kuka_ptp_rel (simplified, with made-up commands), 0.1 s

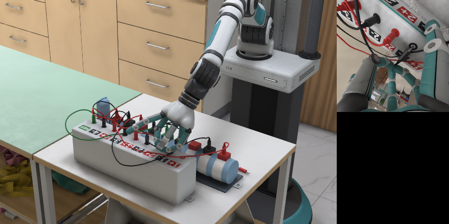R joints -15 50 62 -33 43 -31, 861 125 158, 56 -23 -80, 40 92 1, 0, tips 0 -8 136, 100 -32 139, 5 5 136, -6 5 136, -99 -32 139. Torso joints 608. Base. Camera 1972 957 1006, -72 -52 -46, -59 81 1

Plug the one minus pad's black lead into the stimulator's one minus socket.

PTP_REL {A1 0.01, A2 -0.36, A3 0.77, A4 -0.25, A5 -0.35, A6 0.33}
